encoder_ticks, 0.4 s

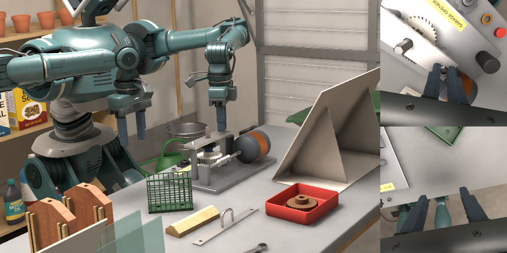R joints 109 57 -100 117 -79 90 -120, 398 -229 162, 1 1 -100, -1 -100 -1, 52. L joints 99 22 -96 91 98 -87 -86, 469 58 129, 0 0 -100, -43 90 0, 12. Torso joints 313. Base. Camera 1487 -1333 625, -61 75 -27, 78 62 -6
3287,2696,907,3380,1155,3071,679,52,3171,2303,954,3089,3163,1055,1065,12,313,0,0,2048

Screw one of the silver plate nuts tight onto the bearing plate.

3287,2695,907,3380,1155,3071,679,52,3151,2303,977,3087,3145,1038,546,27,313,0,0,2048
